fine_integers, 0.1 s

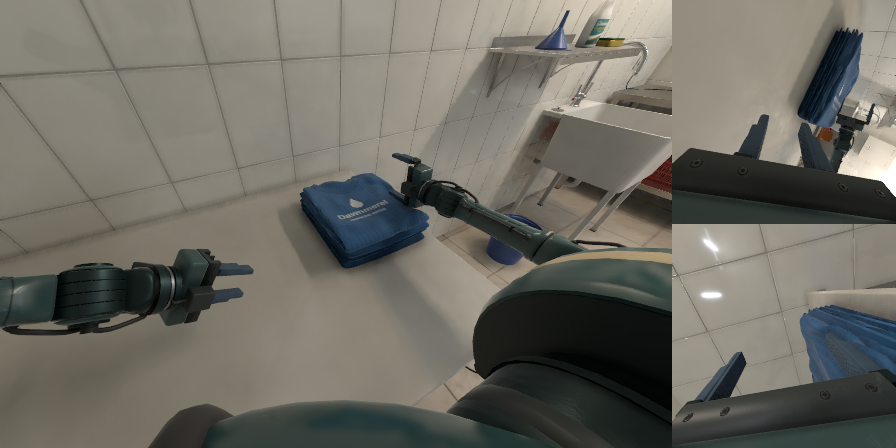R 606 -513 937, 99 0 -11, -11 1 -99, 109. L 441 -10 914, 26 -72 -64, 21 -60 77, 41. Base. Head -28 40. Camera 104 -39 1297, 68 -36 -64, -47 -88 0
60575,-51330,93660,-12848,12967,-11416,10932,44147,-997,91413,22408,3847,1825,4131,0,0,0,-4886,6978

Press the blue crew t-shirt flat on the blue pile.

60624,-51346,93356,-12872,12971,-11423,10977,44189,-1033,91409,22402,3870,1806,4131,-4,5,-3,-4878,6978
